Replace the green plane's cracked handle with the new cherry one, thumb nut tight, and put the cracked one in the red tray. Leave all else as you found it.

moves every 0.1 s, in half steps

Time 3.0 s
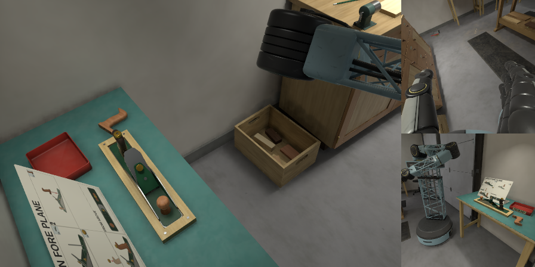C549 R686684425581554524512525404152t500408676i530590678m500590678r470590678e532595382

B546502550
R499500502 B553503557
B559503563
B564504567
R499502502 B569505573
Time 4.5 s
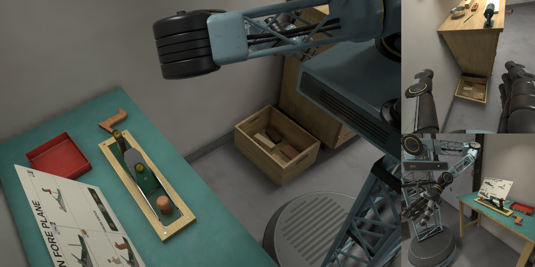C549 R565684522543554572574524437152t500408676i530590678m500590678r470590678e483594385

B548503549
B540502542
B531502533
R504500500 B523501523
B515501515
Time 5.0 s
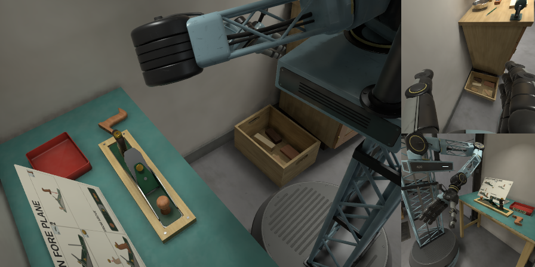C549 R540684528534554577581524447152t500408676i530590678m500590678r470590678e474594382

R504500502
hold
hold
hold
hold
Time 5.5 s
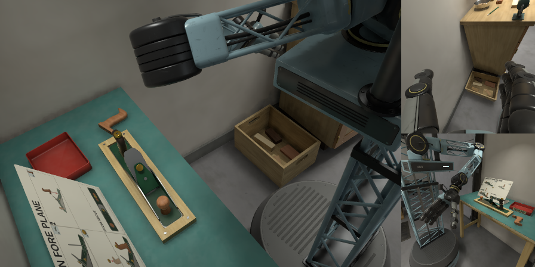C549 R539684529533554577582524448152t500408676i530590678m500590678r470590678e473595382

hold
hold
hold
Ri500501500r500501500 B500500500
Ri500507497r500507497
Ri500517491r500517491
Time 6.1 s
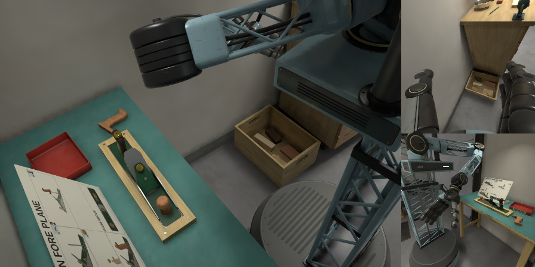C549 R538684528533554577582525448152t500408676i530592678m500590678r470592678e473595382

Ri500524487r500524487
Ri500522487r500522487
Ri500518487r500518487
Ri500509493r500509493
Ri500508493
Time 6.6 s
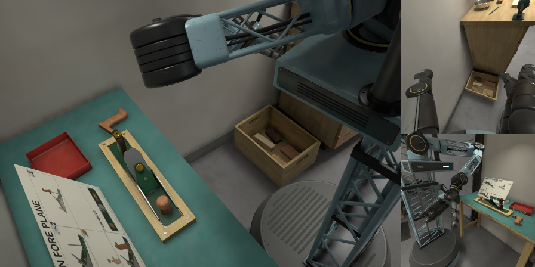C549 R538684528533554577582525448152t500407676i530618663m500590678r470618663e473595382

Ri500508493r500505496
R500500500499500502500t500502500i500505496m500498500r500505495
R496498498497504505500t500506500m500495500
R492498494495508513500t500509500m500492500
R483496489492514525500t500510500m500490500
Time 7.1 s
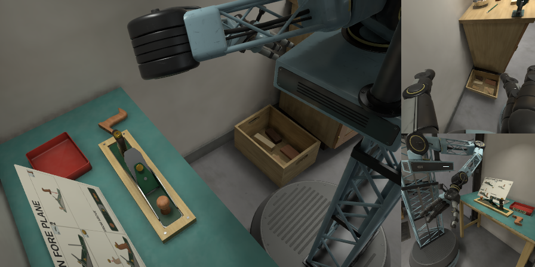C549 R538684528533556576580526446152t500411676i530625657m500586679r470623658e472590384

R479496485488518532500t500510499m500489499
R475494483485522533500t500509499m500489499
R477496484485522533500t500507500m500490500
R479496485485522533500t500506500m500490500
R479496485484524530500t500506500m500489500
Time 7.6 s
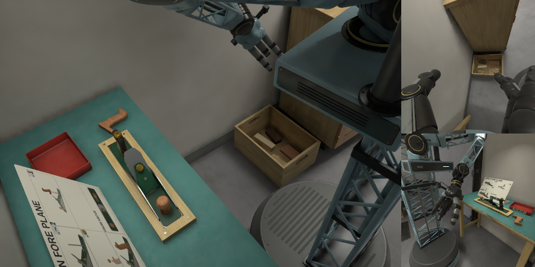C549 R532684523527573563558540429121t500425676i530625657m500569678r470624657e472559402

R478496486484524528500t500507500m500488500
R478496486484524528500t500508500m500488500
R479496485484526528500t500508500m500488500
R479496485482526527500t500509500m500488500
R480496487483526525500t500509500m500488500
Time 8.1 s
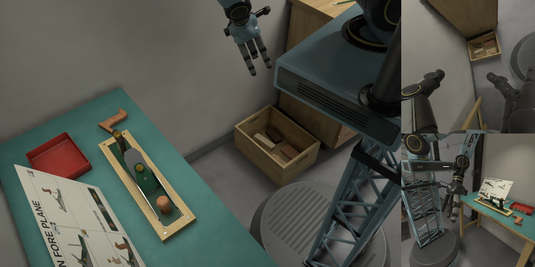C549 R526684518520586547531540414093t500435676i530625657m500551678r470625657e483529427

R480496487482526522500t500509499m500488500
R478498486483526520500t500509499m500488500
R481498488483524520500t500509500m500488500
R485498490483522516500t500510500m500488500
R485498490484522514500t500510500m500489500
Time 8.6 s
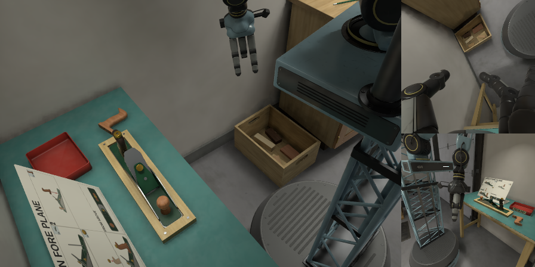C549 R520683515513594531504531405064t500447676i530625657m500534678r470624657e501510451

R485498490484522514500t500511500m500495500
R486500488484522514500t500512500m500496500
R486498488484522514500t500512500
R486500488484522514500t500512500
R485500490483522511500t500512500
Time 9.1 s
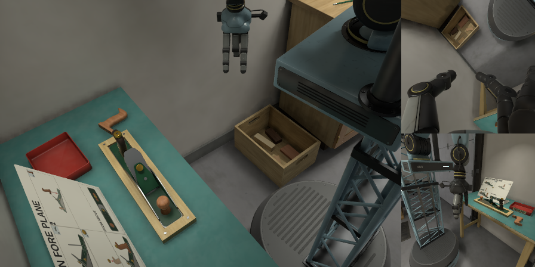C549 R516683511506598518482518403041t500462676i530625657m500527678r470625657e519502471

R485500490483522511500t500509498i500497502m500485496r500498503e573490576
R487500491483522511500t500501500i500500499m500500501r500501500e568496569
R487502486481522511500t500501500i500501499m500502500e566500565
R485502486479524510500t500501501r500501499
R480502485477528510500
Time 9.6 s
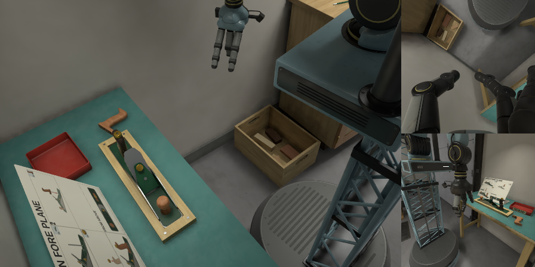C549 R512682508500600503462502408033t500469676i530625656m500526678r470625657e535501487

R479502485475530510500e569514571
R476502481470536510500e565520570
R468502475464546509500e567528575
R460502468461558507500
R451502464462566501500
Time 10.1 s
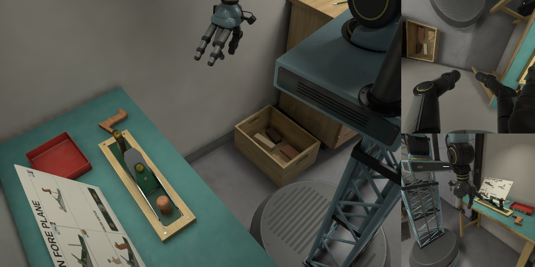C549 R504682502490597479431478431033t500471676i530625656m500527678r470625657e549505503

R443502457464572491500
R436502449471576483500
R433500447477578475500
R436498449483576471500
R438496450486574470500
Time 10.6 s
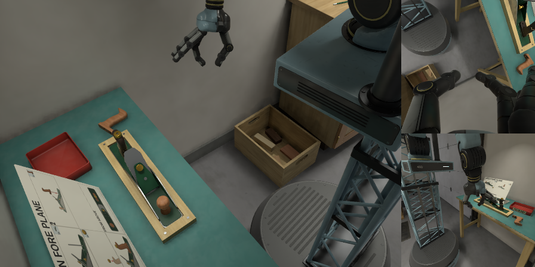C549 R489681490488593466401485494033t500471676i530625656m500527678r470625657e538509500

R441498454488572471500
R442498455490570470500
R441496454490570470500
R439496453491570469500
R441496454491570469500
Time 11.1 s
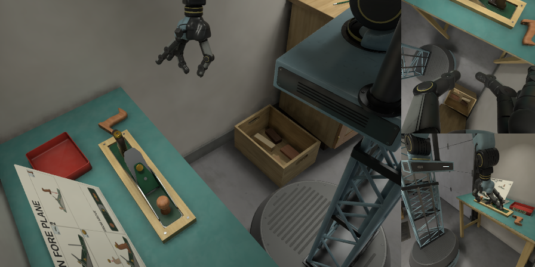C549 R474681478492593464417514554033t500471676i530625656m500527678r470625657e519509482

R438496455493572470500
R439496453494574468500
R440496451494572468500
R439498453496572469500
R441498454498570470500
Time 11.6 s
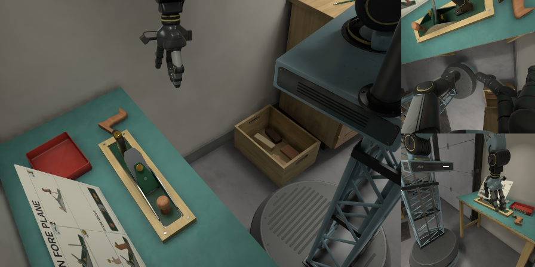C549 R458680466496593463473534590033t500471676i530625656m500527678r470625657e504512462

R442496455501570471500
R442496455503570472500
R442496455507570474500
R444496456510568476500
R445496454511568479500
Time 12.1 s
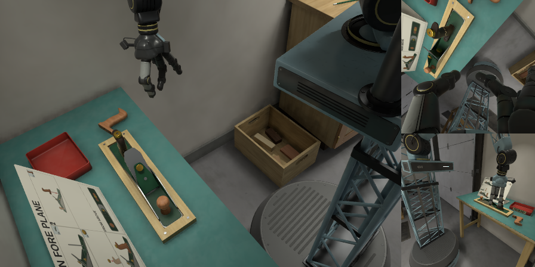C549 R444679454499595469538529588033t500471676i530625656m500527678r470625657e494515439

R447496455512568481500
R448496457514568482500e480520391
R447496459514566485500
R448496457515564488500
R449498458515564488500
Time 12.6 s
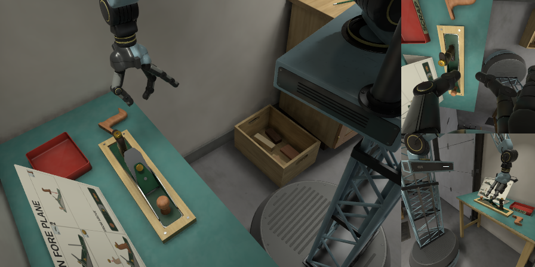C549 R431679443499598481585511552033t500471676i530625656m500527678r470625657e489520413

R449496458514566489500
R450498457515566492500
R448498457514566494500
R451504459513564496500e495556401
R455510466513558497500e495564405
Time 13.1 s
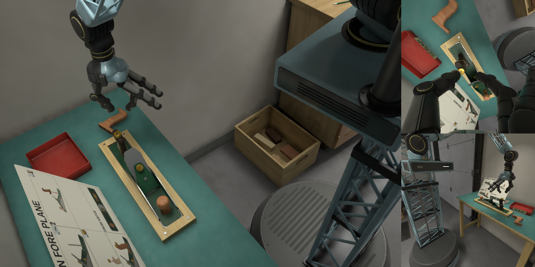C549 R418678433500600493600500497033t500471676i530625656m500527678r470625657e487531388

R464518470512548499500
R472522479509536500500
R485522490504522500500
R494520495502510501500
R498514499
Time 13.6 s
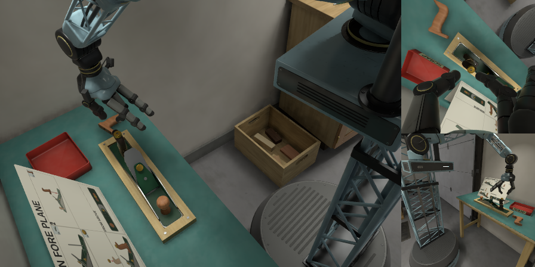C549 R412684428501600500595499469033t500471676i530625656m500527678r470625657e486542377

hold
hold
hold
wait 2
R502508496t500502500m500499501
R504518493t500505499i500498502m500493499r500498502
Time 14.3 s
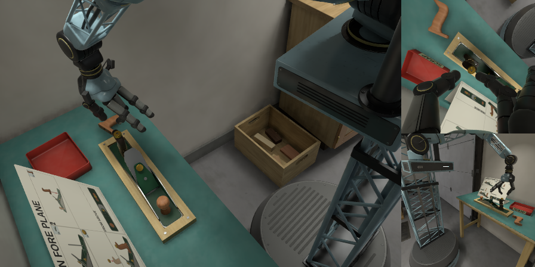C549 R412685428500600500595500469033t500471676i530625656m500527678r470625657e485543377

R506532488t500501500i500500501m500499500r500500501
R509542487
R509546487
R507540490
R503526495r500501499
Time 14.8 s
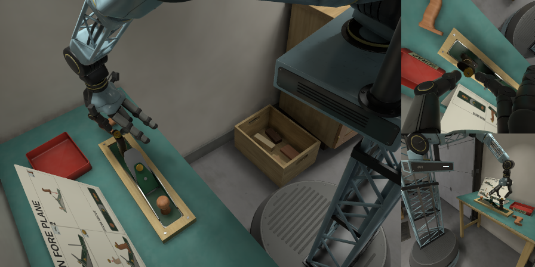C549 R414694425500600500595500469029t500473676i530624658m500525678r470624658e484548376

R501516498
hold
hold
hold
R502500501
hold
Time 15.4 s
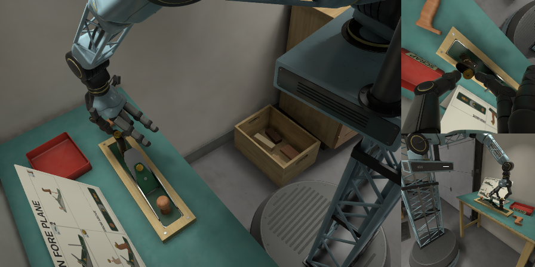C549 R414697425500600500595500469030t500472676i530624658m500526678r470623658e483549376

hold
R500498500500498500500t500503500m500497500
Rt500505500m500496500
R500500500500496500500
R502500501500490500500t500505500m500496500
R502500501500460500500t500504500m500496500e500492509
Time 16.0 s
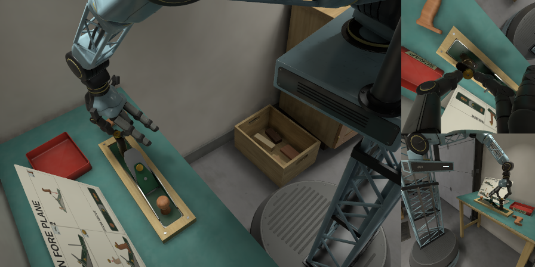C549 R414697425500600500596500473022t500476676i530624658m500522678r470623658e483549377

R502500501500428500500t500502499m500498499r500501499
R500500500501408498500t500504498i500499501m500494498r500499501
R499500502501404498500t500507497i500494505m500491496r500494505
R499500502500402500500i500490508m500491497r500491507
R501498503500402500500t500507498m500490497r500491507e496476543
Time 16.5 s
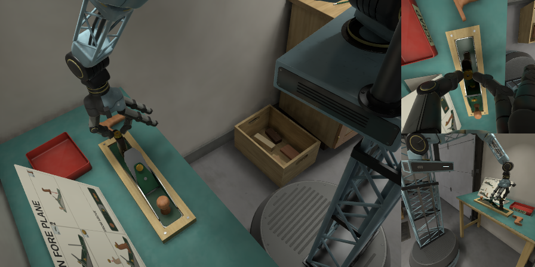C549 R414697425500600500592500538019t500478675i530621661m500520677r470620661e482543385

R499498502501400498500i500492506r500492506
R500500500501396498500i500492505r500492505
R499500502500394500500t500507498i500492505r500492505
R499500502500396500500i500492505r500492505
R500500500501396498500i500492505r500492505
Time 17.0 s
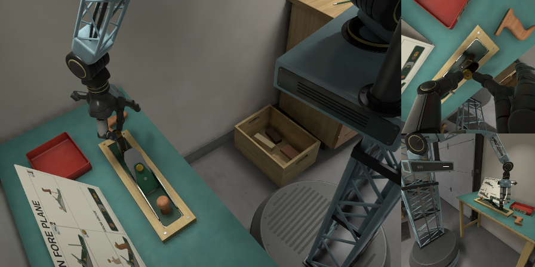C549 R414697425500600500517500599018t500478675i530607670m500519677r470606671e481537398

R499500502501396498500i500492504r500493504
R499502502500394500500
R499502502500394500500
R499502502501396498500i500496502r500498501
R497502501501396498500e498494548
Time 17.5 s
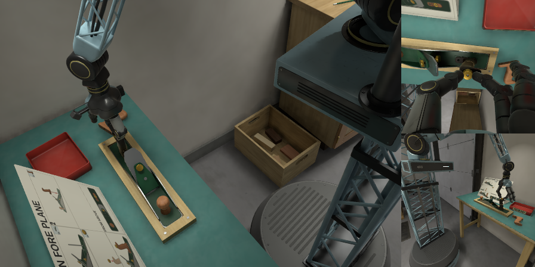C549 R414697425500600500430500572018t500478676i530598675m500519677r470600675e481534411

R499502502500396500500t500504499i500498501m500496499
R499502502500396500500t500501500i500502499m500501500r500501500
R497502501500418500500t500499500
R497502501500456500500m500501500
Rm500501500
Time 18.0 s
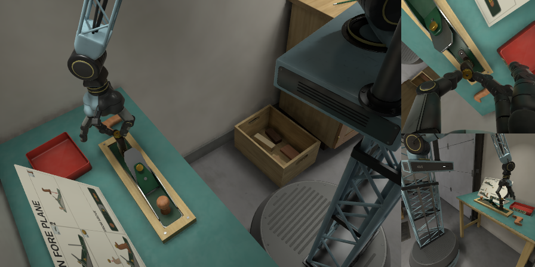C549 R413696425500600500400500505021t500475676i530598675m500520677r470600675e481532422

Rt500500499m500502500
Rt500498499m500503500
Rm500503500
Rt500498500
R504502502500500500500i500526482m500497501r500525482
